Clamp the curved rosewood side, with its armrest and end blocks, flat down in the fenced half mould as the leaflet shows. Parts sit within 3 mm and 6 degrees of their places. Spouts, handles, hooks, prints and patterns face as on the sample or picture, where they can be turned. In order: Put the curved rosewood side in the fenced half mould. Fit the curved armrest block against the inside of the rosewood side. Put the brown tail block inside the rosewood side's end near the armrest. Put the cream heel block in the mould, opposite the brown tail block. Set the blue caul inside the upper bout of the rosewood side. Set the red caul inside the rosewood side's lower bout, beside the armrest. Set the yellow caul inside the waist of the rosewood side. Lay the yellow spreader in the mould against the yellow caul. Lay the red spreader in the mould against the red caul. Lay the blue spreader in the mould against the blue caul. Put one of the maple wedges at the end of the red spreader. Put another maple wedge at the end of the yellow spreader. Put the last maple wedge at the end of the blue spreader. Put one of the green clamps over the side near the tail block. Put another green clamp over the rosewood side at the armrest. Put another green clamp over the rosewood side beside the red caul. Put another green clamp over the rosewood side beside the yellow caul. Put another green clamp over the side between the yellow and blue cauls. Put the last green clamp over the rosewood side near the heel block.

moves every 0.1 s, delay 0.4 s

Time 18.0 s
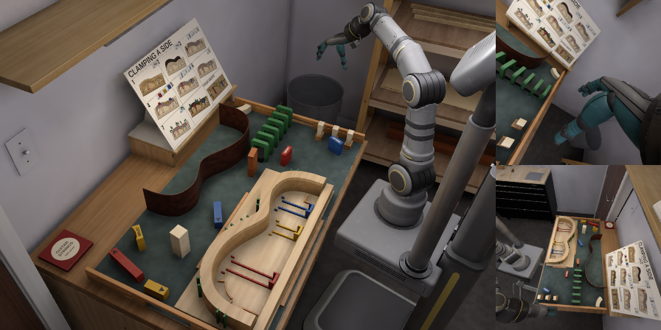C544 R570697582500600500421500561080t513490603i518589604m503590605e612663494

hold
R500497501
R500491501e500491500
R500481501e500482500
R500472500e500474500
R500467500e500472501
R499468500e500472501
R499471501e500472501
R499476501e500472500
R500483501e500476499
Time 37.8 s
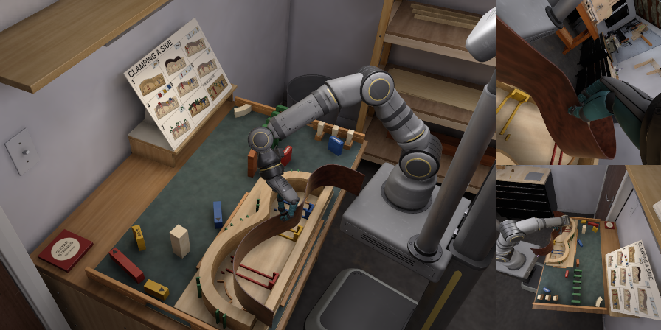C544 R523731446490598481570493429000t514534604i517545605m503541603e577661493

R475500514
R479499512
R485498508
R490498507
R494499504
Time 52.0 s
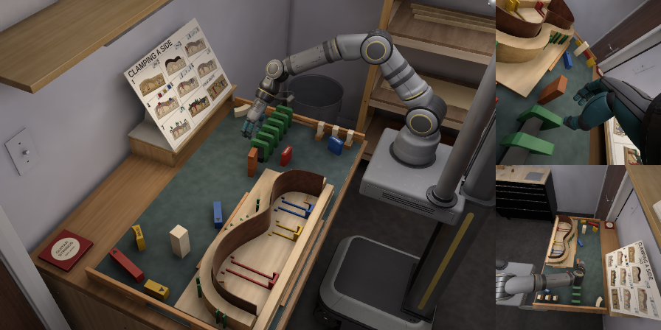C544 R504742546491600500431493428034t513516605i518563605m503563605e595665551

R494507532500525499500
R494507532500525499500
R494507531500525499500
R495507531500526499500
R495507531500526499500
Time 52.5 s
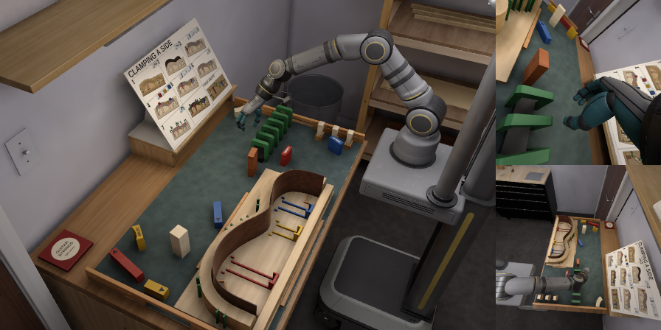C544 R501745559493600503410495457034t513516605i518563605m503563605e594665551

R495507532499526499500
R495507532499525499500
R496507532499525499500
R496507532500525500500
R497507531500525500500
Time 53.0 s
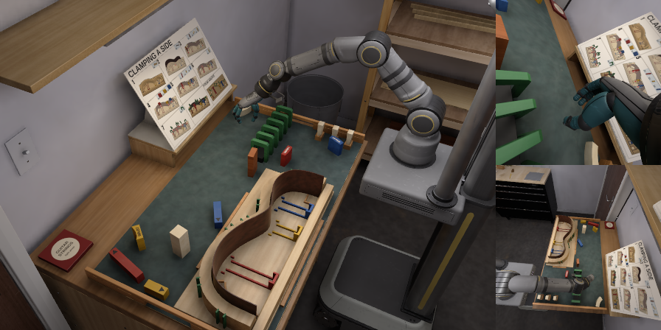C544 R499748572496600504400496492034t513516605i518563605m503563605e591667548

R497507531499525500500
R498507531499525500500
R498507532499526500500
R498507531499526500500
R498507531499526500500
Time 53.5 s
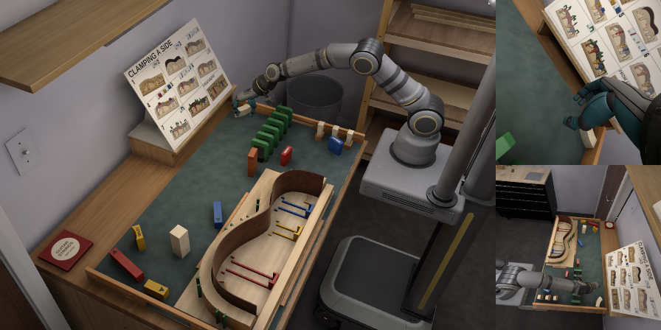C544 R497751584498600503404498528034t513516605i518563605m503563605e585672543

R499507531499525500500
R499506531499524500500
R500506529499523500500
R500506524499520500500
R500505519500517500500
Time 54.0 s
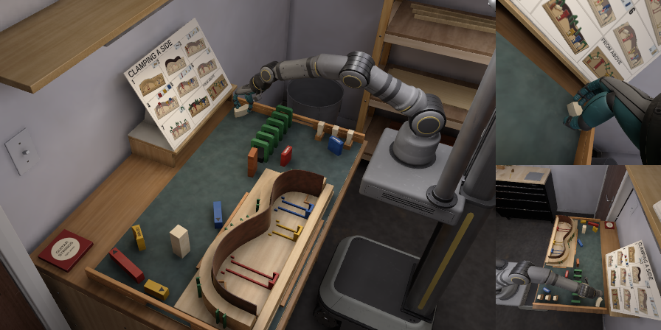C544 R496754597500600502420499560034t513516605i518563605m503563605e578682539

R501504514500512500500
R501502509500507500500
R501501505500504500500
R500499503
hold
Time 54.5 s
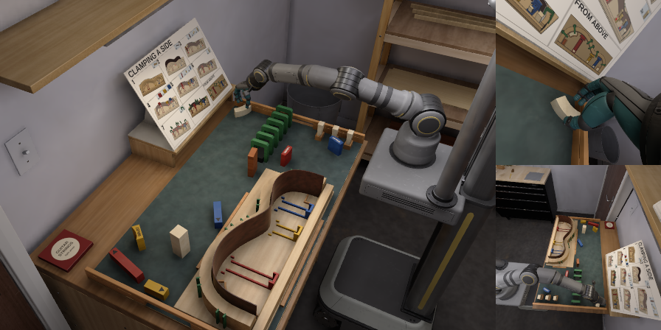C544 R496757607501600500441500581034t513516605i518563605m503563605e574693541

hold
hold
hold
hold
R500500500
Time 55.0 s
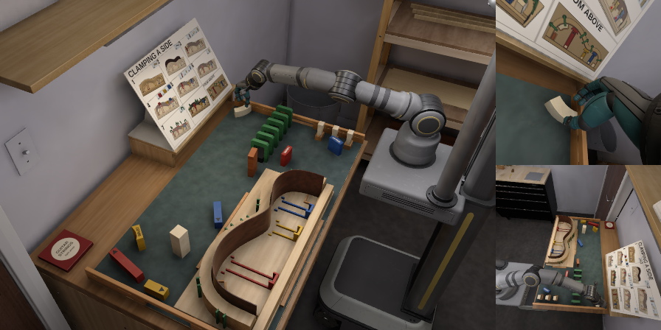C544 R496757609501600500445500584034t513516605i518563605m503563605e574695542

R500500499
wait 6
Rt500499500i500502500
Rt500493501i499508501m500492496
Rt500484501i497517501m501481483
Rt500478499i496522499m502475467
Rt500480498i496518498m502482463
Rm501492477
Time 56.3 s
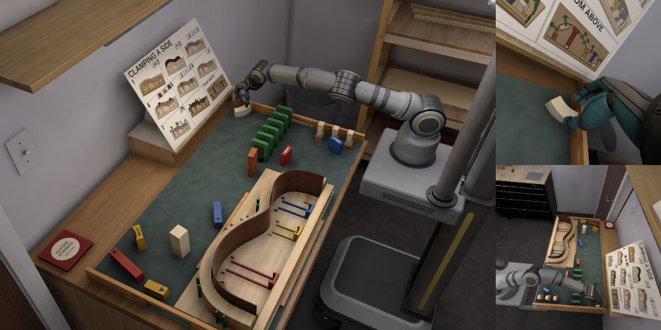C544 R496757609501600500445500584036t513514605i518566606m503562605e574694542

hold
Rm500500496
hold
hold
hold
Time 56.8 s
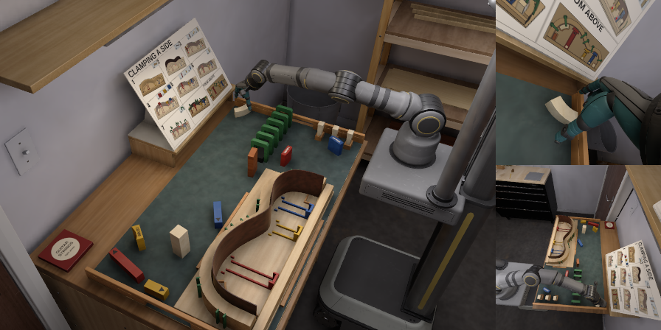C544 R496757609501600500445500584059t512490603i513587604m505536566e574694542

hold
R500502501t500507501i500497501
R500505502t500512501i500492501
R500511502499499501500t500515501i500488501
R500516503t500512500i500490500
R500520503t500512500
R500521502t500513500i500494499
R500518501t500506500i500490500
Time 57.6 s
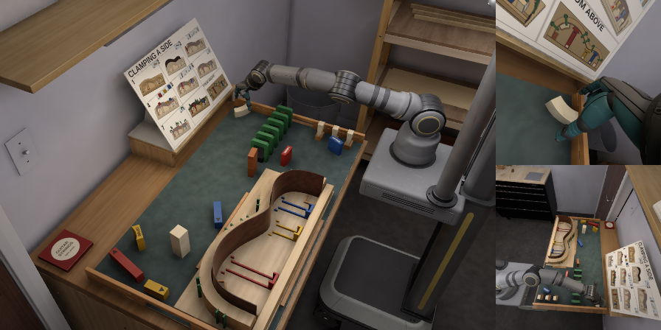C544 R496758609501600500445500584048t513498604i513581606m505537563e574695543

R500512500t500504500i500489500
R501507500t500502500i500496500
Rt500503500i500496500
Rt500501499i500496499
Rt500505499i500491498m500500498
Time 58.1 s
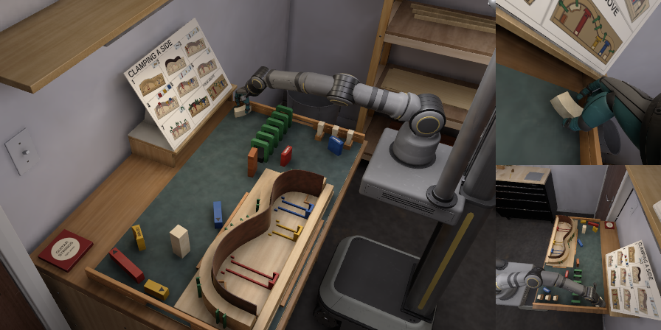C544 R496766610500600499445500583025t513514605i513567606m505537563e574699544

Rt500503500i500497500m500500499
Rt500503501i500497501
Rt500503501i500498501m500500501
Rt500504500i500495500
Rt500506500i500494500
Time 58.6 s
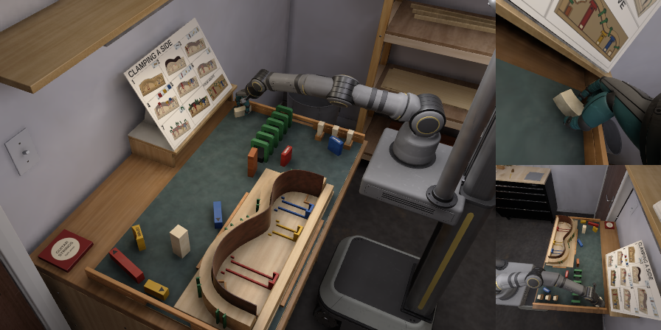C544 R496767610500600499445500583017t513518604i513558604m505537562e574700544

Rt500502499i500498499
Rt500506498i500494498m500500499
Rt501511497i501490497m500500497
Rt501513497i502488497
Rm500500497
Ri502488496m500500497
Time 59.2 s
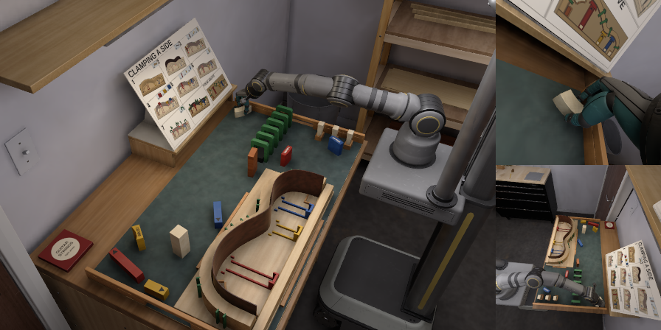C544 R496767610500600500445500583013t513521605i513556606m505537562e574700544

hold
Rm500500497
hold
hold
R500496501t501514496i501486496m500500498
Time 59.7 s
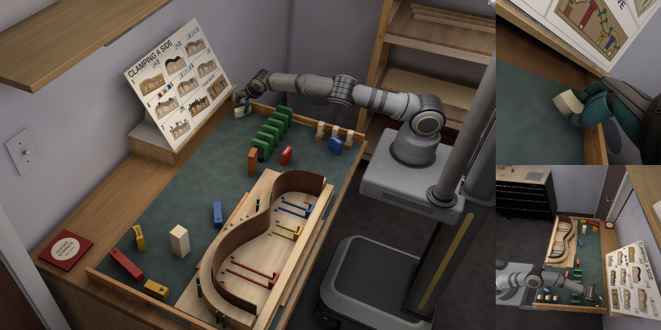C544 R496767610500600500445500583011t513522604i514555605m505537558e574700544

R500492501t501515496m500500498
R500483501i502486496m500500498
R501476500m500501498
R501470500e501487495
R501469500
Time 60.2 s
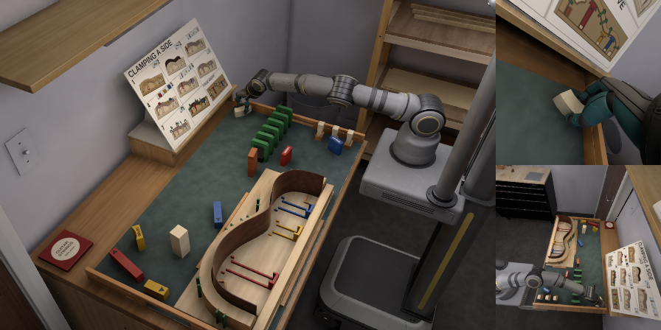C544 R496766610500600500445500583011t513522604i513555605m505537554e574699544

R500474500
R500481501
hold
R501495501
hold
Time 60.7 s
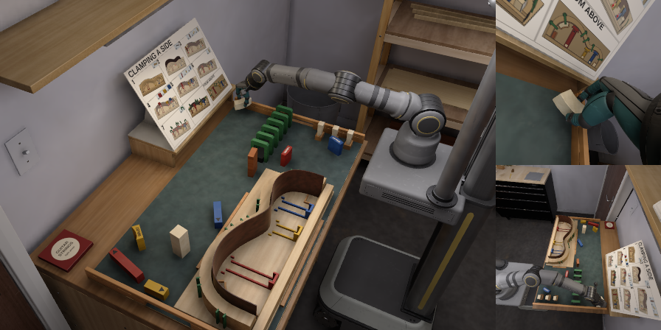C544 R496756610500600500445500583011t513522604i513555605m505538553e574694543

R501499500
hold
hold
B500502500
B499508500
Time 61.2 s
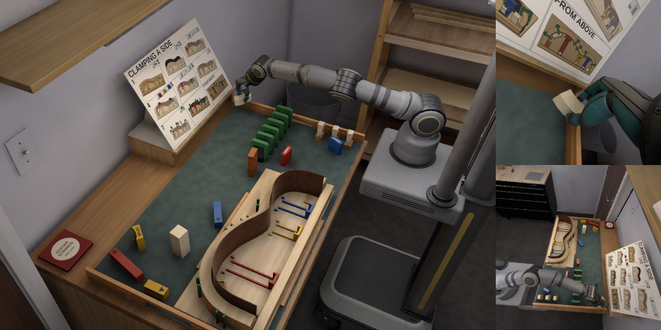C544 R496753610500600499445500583011t513522604i513555605m505538553e575693543

B497516500
B495525500
B493533500
B492541500
B490548500
B489555501
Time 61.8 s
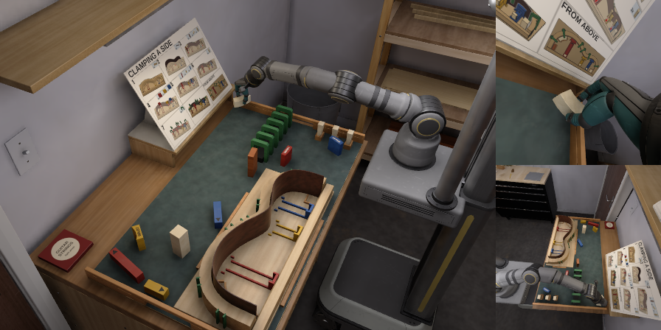C544 R494753604500600499445500583011t513522604i513555605m505538553e573693537

B488560501
B487565500
B487569500
B486572500
B486573501
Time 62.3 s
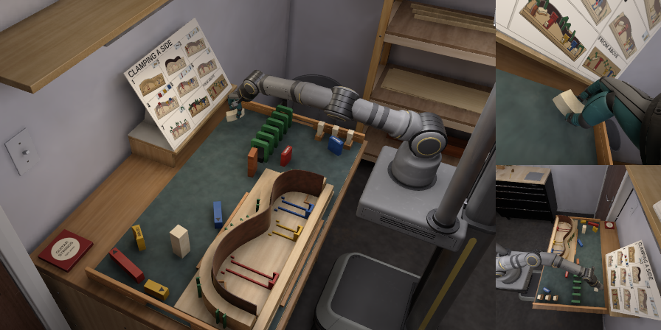C544 R487753579500600499444500583011t513522604i513555605m505538553e566693512

B485573500
B485573500
B486572500
B487569501
B487566501
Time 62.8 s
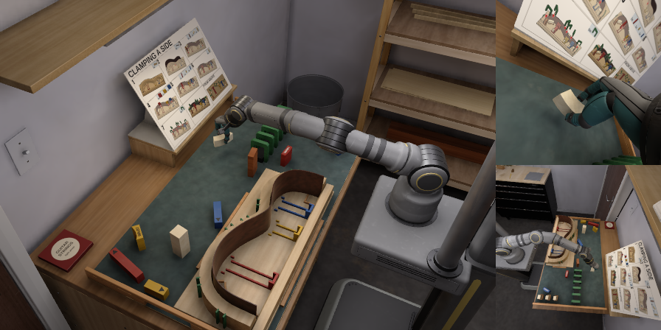C544 R477753543500600500444500583011t513522604i513555605m505538553e556693476

B488561500
B489555500
B490549500
B492542500
B493535500
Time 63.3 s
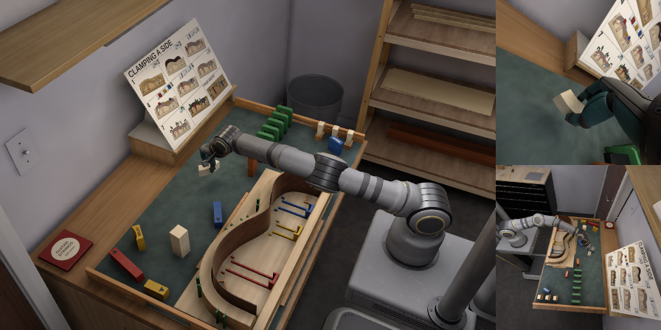C544 R467753509500600500444500583011t513522604i513555605m505538553e546693442

B495526500
B496517500
B499508500
hold
hold
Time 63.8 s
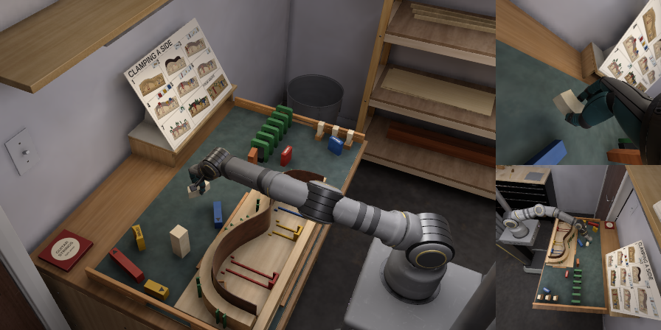C544 R462753489500600500444500583011t513522604i513555605m505538553e540693422

hold
hold
R501496500
R501491501
R502481500500501500500
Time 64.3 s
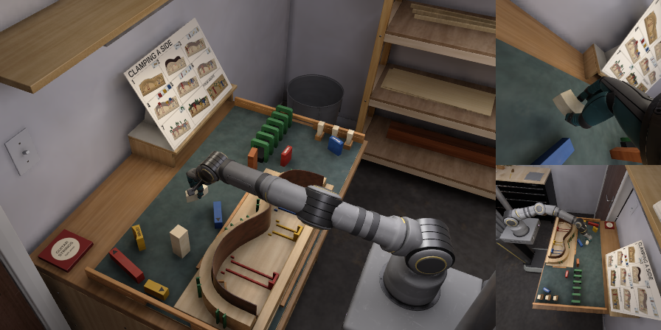C544 R461753487500600499444500583011t513522604i513555605m505538553e540693420

R503474498500502500500
R507469493500506500500
R511468489500511500500
R517472483500516500500
R521478479500520500500
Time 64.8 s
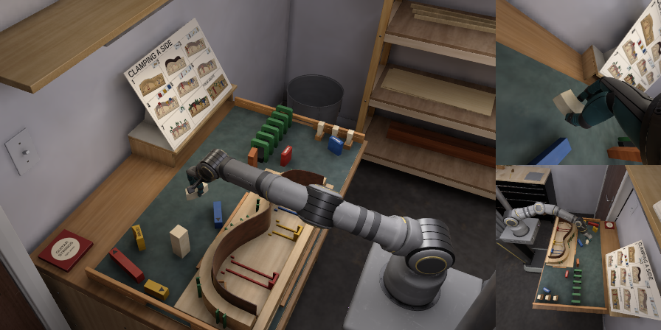C544 R461749487500600500445500584011t513522604i513555605m505538553e540691420

R524484476500523500500
R525489475500524499500
R525491475500525499500
R525492475500525499500
R526492474500525500500
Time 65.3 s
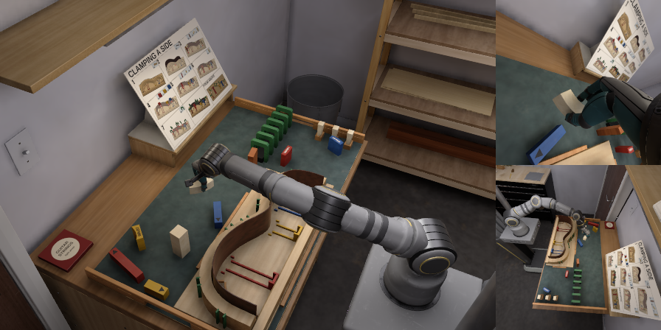C544 R468738480499600500464500593011t513522604i513555605m505538553e542683408

R526492474500524500500
R526493474500524500500
R525493475500524499500
R525493475500525499500e504504478
R525493475500525499500e505504479
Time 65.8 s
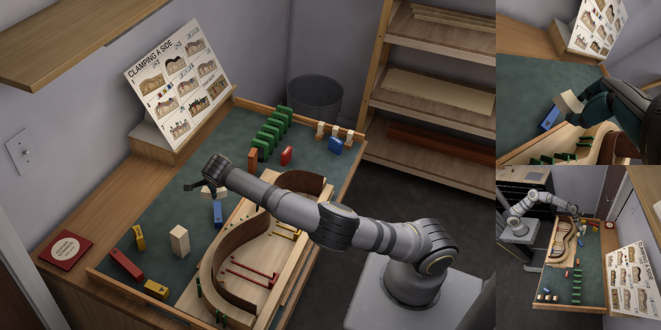C544 R478735469499600500499500600011t513522604i513555605m505538553e543681395

R525493474500525500500e505504480
R525494474500524500500
R525495474500524499500
R525497475499524499500
R525499475499524499500
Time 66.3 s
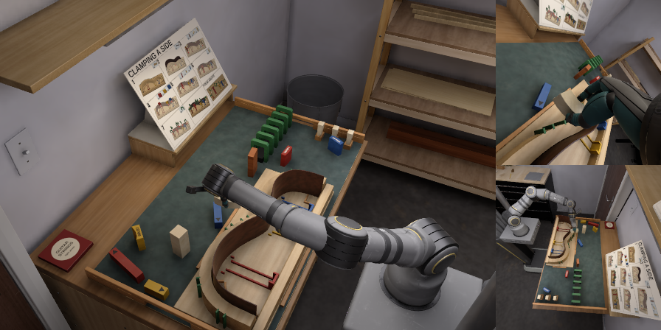C544 R488732458499600500533500594011t513522604i513555605m505538553e546681386

R525501475499525500500
R525503475500525500500
R525507475500525499500
R525512475500524499500
R525518475499524499500
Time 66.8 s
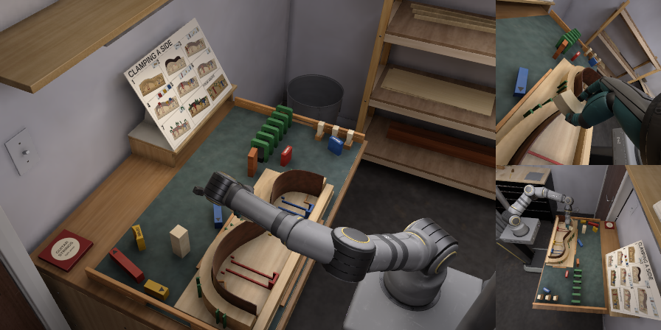C544 R498731447499600500563500578011t513522604i513555605m505538553e548682379

R524526477499522500500
R522533479499521500500
R518541483500517500500t503515496e499517488
R513544488500513499500
R508544493500508499500
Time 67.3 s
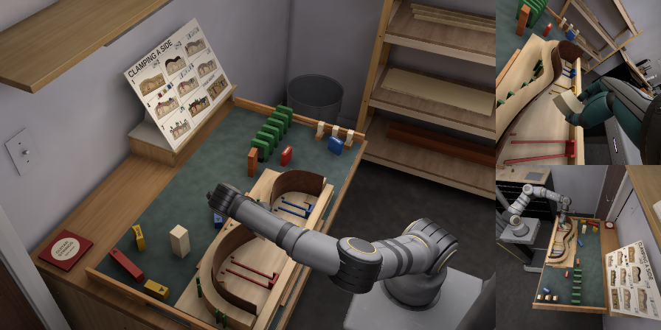C544 R508736437499600501586500552011t513522604i513555605m505538553e550683374

R505539497
R503529499
R501519500
R500510501
R500505501t500515496i502485495
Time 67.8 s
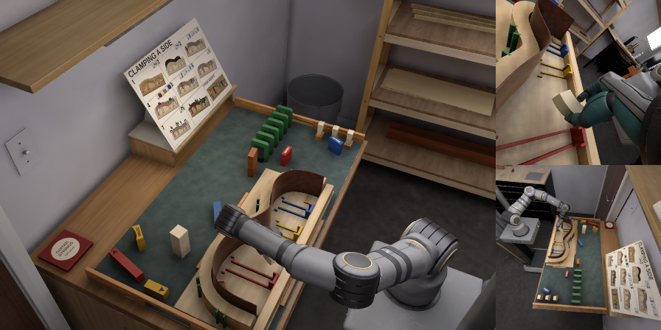C544 R514754431500600501593499536011t514522604i513555605m505538553e549690371

hold
hold
hold
hold
hold
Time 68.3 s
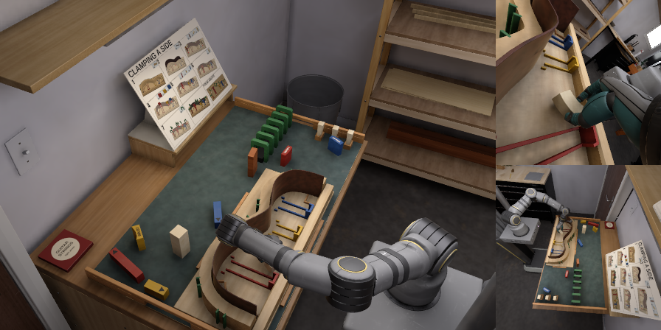C544 R514759431500600501593500536011t513522604i513555605m505538553e549692371

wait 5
R500499502
hold
hold
hold
R501501503500501501500
R501503505
R501507508
R501510509500500501500
R501511508
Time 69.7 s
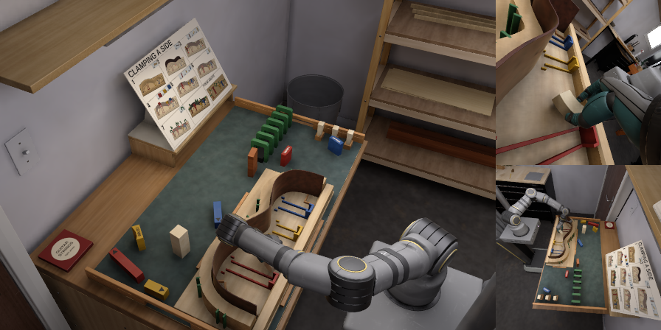C544 R514759432500600501593500536011t513522604i513555605m505538553e548692371

R501509505500500501500
R501507502
hold
hold
R500501501
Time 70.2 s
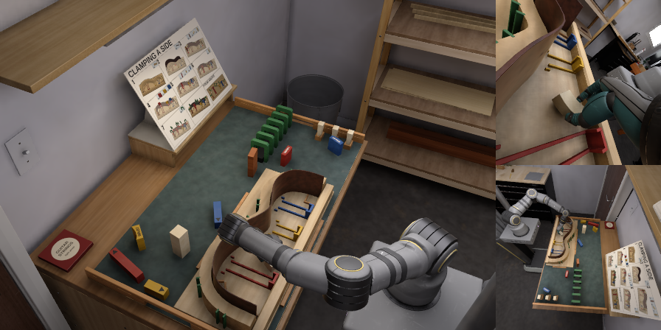C544 R514762434499600501594501535011t513522604i513555605m505538553e547694372

hold
hold
hold
Rt500508498i501493498
Rt500501500i500500501
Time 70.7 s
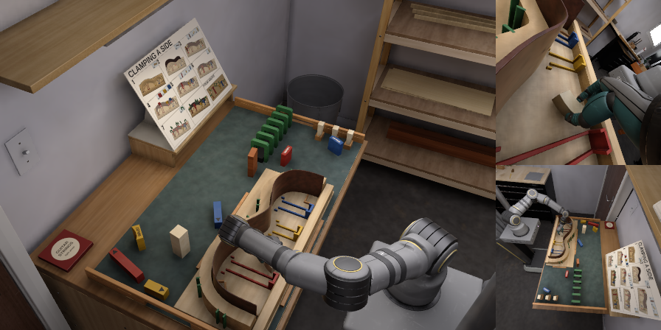C544 R514764434499600501594501535011t513522604i513555605m505538553e547694372

Rt500499500i500501500
Rt500498500i500501500
Rt500498500i500502499
Rt500497500i500502500
Rt500496500i500504500m500499504
Rt500497500i500504500m500500505
Rm500500505
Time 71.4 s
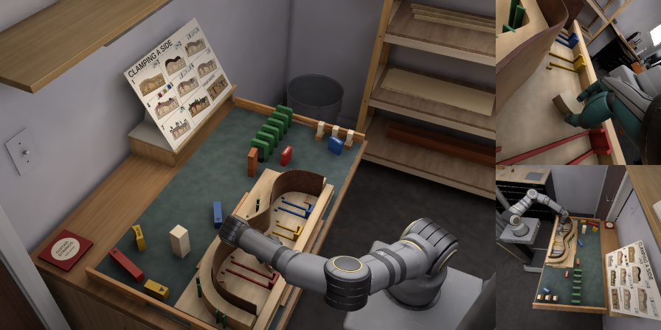C544 R514764434498600501594501535015t513520605i513558605m505538553e547694372

Rm500500505
R501500501500500501500m500500504
R501500501499500502500m500499504
R501500501498500504500
R501500501497500506500
R501500502496500509500
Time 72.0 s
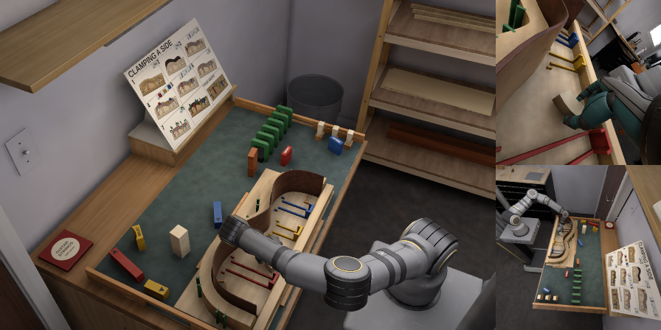C544 R514764434498600501594501535020t513517605i513562605m505537559e547694372

R502501502495500512500
R502501502494500514500
R502501501495500513500
R502500502496500510500e506490498
R501500501497500507500
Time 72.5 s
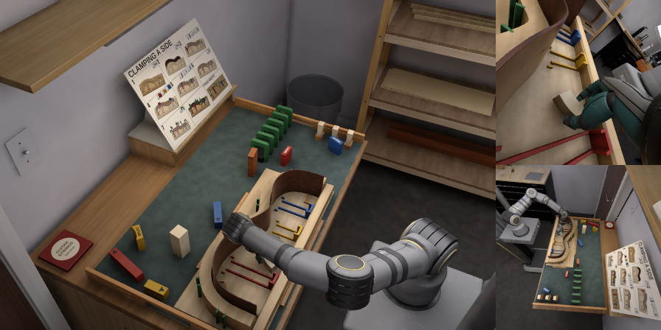C544 R514764434491600497593510535020t513516605i513562605m505536562e549690372

R501500501498500505500
hold
hold
hold
hold
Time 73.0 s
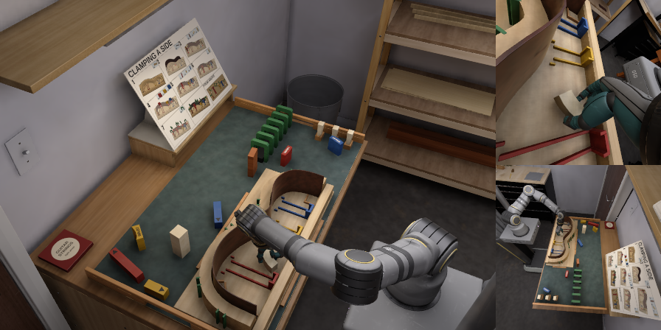C544 R514764434476597491591526534020t513516605i513562605m505536562e551686371

R499500502499499499500t500503500i500498500
Rt500506500i500495500
hold
R500500501500500500500t500505500i500495500
Rt500501500i500499500
Rt500505499i500495499
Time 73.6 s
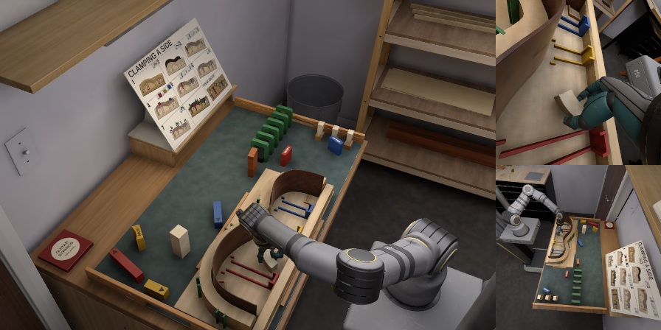C544 R514764434474596490590527534017t513519605i513560605m505536562e551686371

Rt501510497i501491497m500500498
Rt501512497i502488497m500500497
hold
Rt500512497i501488497m500500497
Rm500500497
Rt501512497
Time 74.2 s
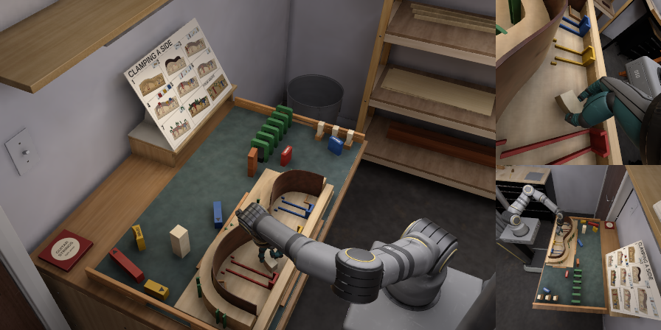C544 R514764434475596490590527534011t513523604i513557605m505536561e551686371

Rm500500497
hold
hold
R500496501t501514496i502487496m500500498
R500491500i502486496m500501498
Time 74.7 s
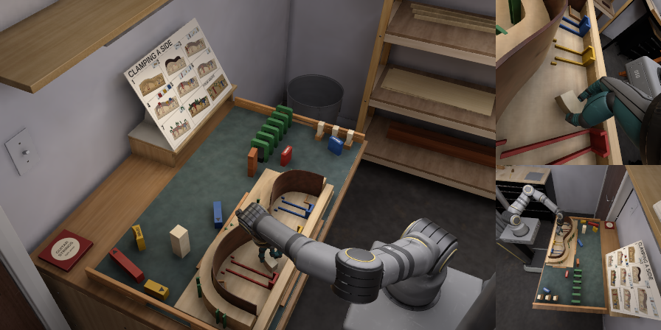C544 R514764434475596490590527534011t512522604i512557605m506536556e551686371

R499481499t501515496
R497473497
R489464491
R480458484
R470456476
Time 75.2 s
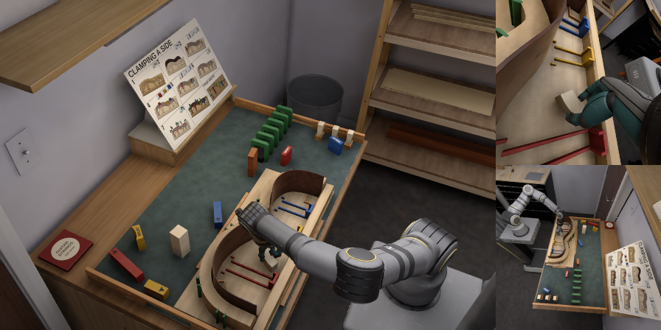C544 R514762434474596490590527534011t513523604i512557605m506537553e552685371

R463458469e501497501
R459462466e496502504
R459468465
R462478468
R467489472
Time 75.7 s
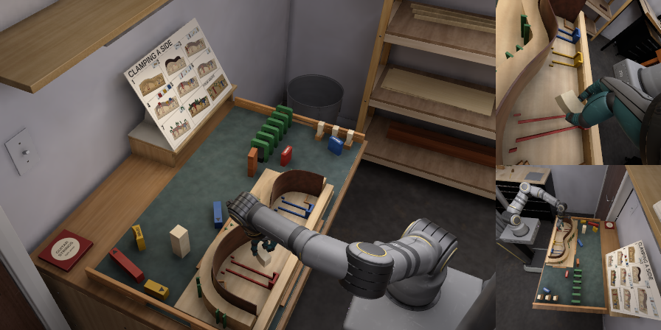C544 R505746427474596490590527534011t513523604i512557605m506537553e554680371

R476504480
R484518487
R492533493
R497542498
R500544501
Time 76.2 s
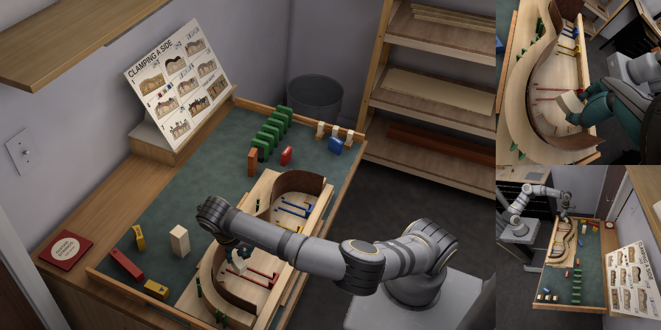C544 R490738414475596491590527534011t513523604i512557605m506537553e550683374

R501539501e496517495
R501529501
R501519501
R500510501
hold
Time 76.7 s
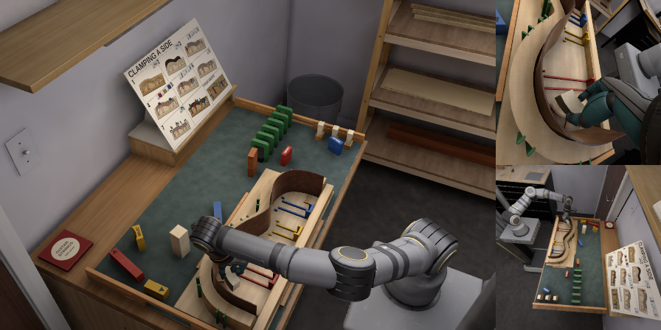C544 R488753412475596490590527534011t513523604i512557605m506537553e548689374

R500501501
hold
hold
Ri503485496
R500499501500499500500
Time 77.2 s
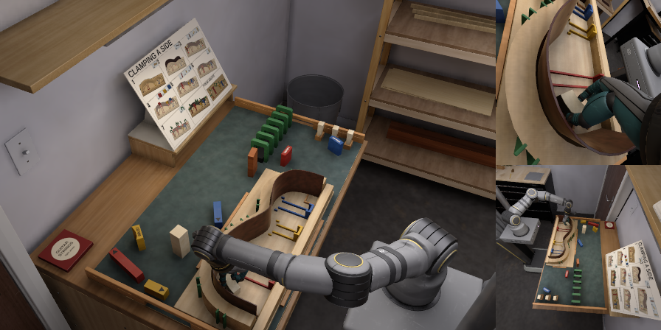C544 R488758412475596490590527534011t513523604i512557605m506537553e547692373

hold
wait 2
R498503500499501500500
R496506499
R494508499499502500500
R495508499
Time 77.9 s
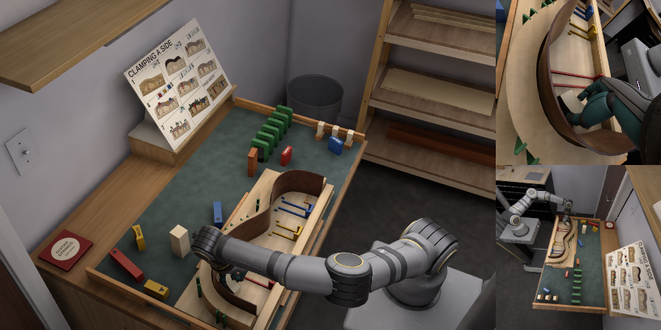C544 R488758412475596490590527534011t512523604i514557605m506537553e547692373

R496507499
R498506500
R499504500
hold
R500501501
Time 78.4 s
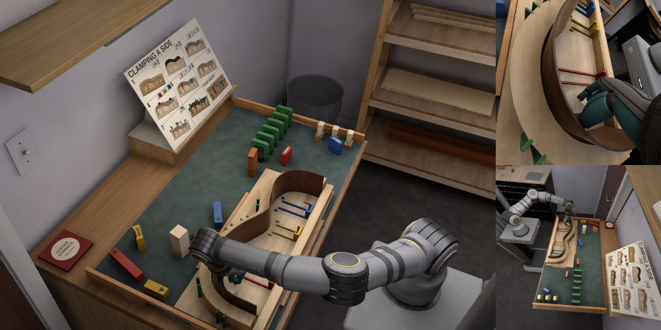C544 R486761411475596490590527533011t512523604i514557605m506537553e546694375

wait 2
Rt502511497i501489497
Rt501504499i500496499
Rt500499500i500501500
Rt500499500i500501500
Rt500498500i500502500
Rt500498500i500502500
Rt500496500i500503500
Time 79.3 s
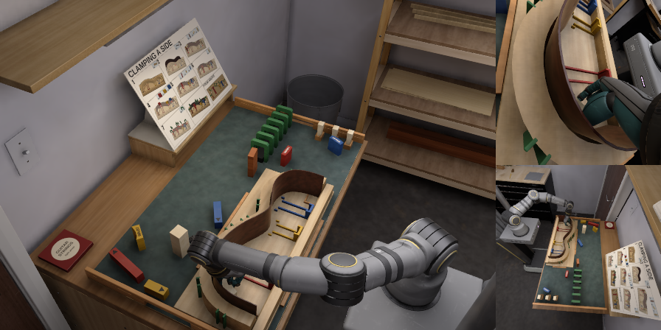C544 R486762411475596490590527533012t512522604i514557605m506537553e545695375

hold
Rt500496500i500501500
hold
hold
R500494501
